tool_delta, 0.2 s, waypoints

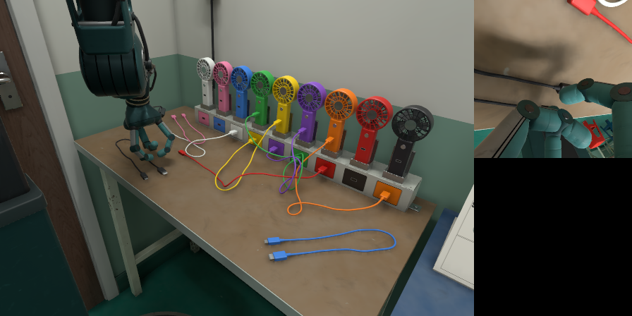R -216 413 696, 28 90 -34, 58 -44 -69, 25, tips 0 29 105, 15 8 136, -14 8 136. Base. Camera 439, 1 50 86, 100 -1 0

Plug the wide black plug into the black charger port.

R501498518500500500499t500499499i500500500m500500500 B500500500
